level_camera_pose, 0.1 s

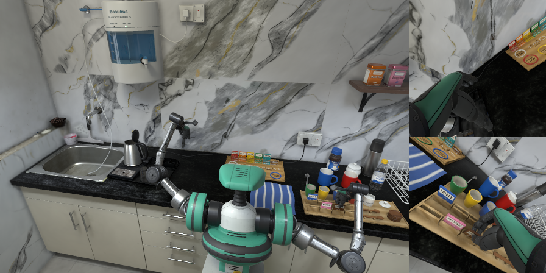R 730 935 1023, 0 100 0, 22 0 98, 1, tips 15 38 124, 24 54 125, 6 55 125, -10 40 63, -21 39 57. L -123 702 1338, 0 100 0, -20 0 -98, 96, tips 15 12 123, 21 -106 124, 4 -106 125, -13 -107 122, -28 -104 102. Base. Camera 1010, 0 45 89, 100 1 0
R682734506500600500522500598001t500500500i500500500m500500500r500500500l500500500 L469676584500600500480500402096t500500500i500500500m500500500r500500500l500500500 B500500500

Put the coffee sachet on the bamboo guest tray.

R683727506500600500522500598000t501507498i499496498m500497499r500500497l500500498
